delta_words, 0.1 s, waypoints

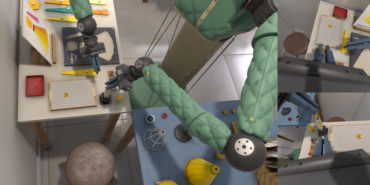R 21 1032 586, 31 64 -70, -91 1 -41, 5. L 77 1003 489, -64 76 -12, -18 0 98, 11. Camera 1171, 20 89 41, 98 -22 0

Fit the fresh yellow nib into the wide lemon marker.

R right 0 close 5 L down 1 tipaway 0 close 11
